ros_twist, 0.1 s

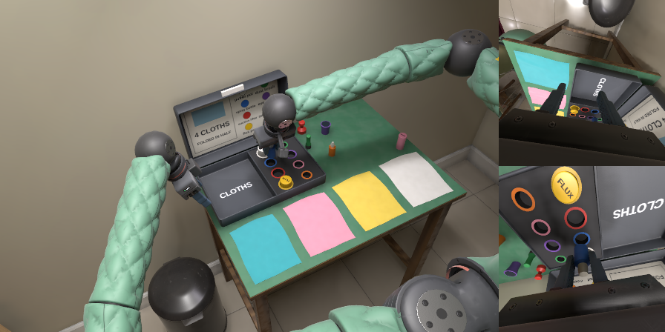R 717 313 103, 34 4 -94, -12 99 -1, 27. L 579 554 155, 4 -34 -94, 99 12 0, 59. Camera -104 559 959, 66 -14 -73, -30 -95 -9

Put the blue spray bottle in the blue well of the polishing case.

right_twist: {linear: {x: 0.004, y: 0.003, z: -0.072}, angular: {x: 0.00, y: 0.00, z: 0.00}}
right_gripper: {position: 0.024}
left_twist: {linear: {x: -0.001, y: 0.001, z: 0.000}, angular: {x: 0.00, y: 0.00, z: 0.00}}
left_gripper: {position: 0.059}
